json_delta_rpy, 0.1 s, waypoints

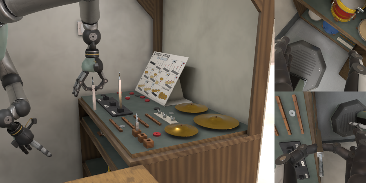R 434 -220 980, -3 0 -100, -99 17 3, 6, tips 0 -14 128, 23 78 145, 0 10 130, -23 78 145. L 208 -80 699, 53 15 -83, 37 -93 6, 126, tips 0 76 145, 23 -74 147, 0 -74 147, -23 -74 147. Base. Camera -20 -1272 1254, 53 81 -24, 84 -55 -1

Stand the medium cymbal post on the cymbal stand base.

{"right": {"position": {"x": 22.9, "y": 72.7, "z": 0.1}, "rotation": {"roll": 0.2, "pitch": -1.1, "yaw": 0.1}, "grip": 0.00, "thumb": {"thumb_x": 0.0, "thumb_y": 12.7, "thumb_z": -8.2}, "index": {"index_x": 0.0, "index_y": -0.1, "index_z": 0.1}, "middle": {"middle_x": 0.0, "middle_y": -21.0, "middle_z": -14.5}, "ring": {"ring_x": 0.0, "ring_y": -0.1, "ring_z": 0.1}}, "left": {"position": {"x": -0.4, "y": -0.4, "z": 0.3}, "rotation": {"roll": 0.1, "pitch": 0.1, "yaw": 0.0}}, "base": {"forward": 0.4, "left": -0.7, "turn_left": 0.0}}
